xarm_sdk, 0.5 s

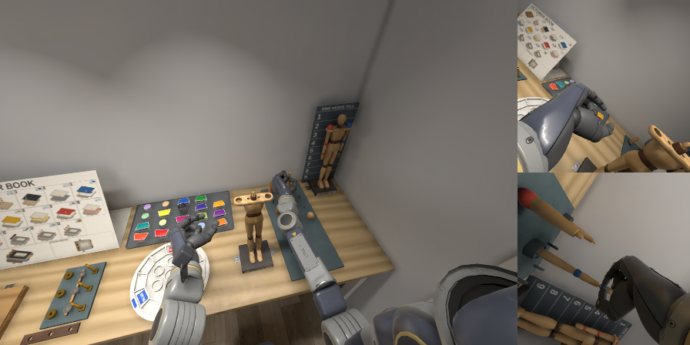R 658 -269 954, 67 -75 -1, 74 67 4, 1, tips 18 34 106, 18 57 108, 7 44 67, -10 42 60, -21 41 54. L 428 50 1077, 72 -61 -34, -65 -76 0, 17, tips 15 -24 124, 15 -69 126, 6 -43 75, -10 -40 66, -22 -39 60. Base. Camera 113 -18 1526, 71 -16 -69, -21 -98 0
right.set_servo_cartesian([657.6, -268.7, 954.4, 100.7, 87.7, 52.5])
right.set_gripper_position(10)
right.move_thumb(17.7, 34.2, 106.0)
right.move_index(18.5, 56.5, 108.1)
right.move_middle(6.7, 44.1, 67.1)
right.move_ring(-9.7, 41.7, 59.6)
right.move_little(-21.1, 40.7, 53.8)
left.set_servo_cartesian([427.9, 49.7, 1077.5, -179.7, -70.1, -40.5])
left.set_gripper_position(149)
left.move_thumb(15.1, -24.4, 124.3)
left.move_index(15.4, -69.0, 125.7)
left.move_middle(6.4, -43.4, 74.7)
left.move_ring(-9.7, -40.5, 66.3)
left.move_little(-21.6, -39.0, 59.8)
base.move(0.0, 0.0, 0.0)

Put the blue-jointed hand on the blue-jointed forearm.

right.set_servo_cartesian([657.4, -269.4, 949.6, 106.1, 87.3, 57.9])
right.set_gripper_position(0)
right.move_thumb(17.7, 35.5, 105.6)
right.move_index(19.0, 53.7, 106.6)
right.move_middle(6.6, 44.5, 66.9)
right.move_ring(-9.8, 42.5, 58.7)
right.move_little(-21.5, 40.3, 53.7)
left.set_servo_cartesian([427.8, 49.6, 1077.6, -179.7, -70.1, -40.5])
left.set_gripper_position(150)
left.move_thumb(15.2, -24.4, 124.3)
left.move_index(15.3, -69.3, 125.7)
left.move_middle(6.4, -43.4, 74.8)
left.move_ring(-9.8, -40.5, 66.4)
left.move_little(-21.5, -39.0, 59.9)
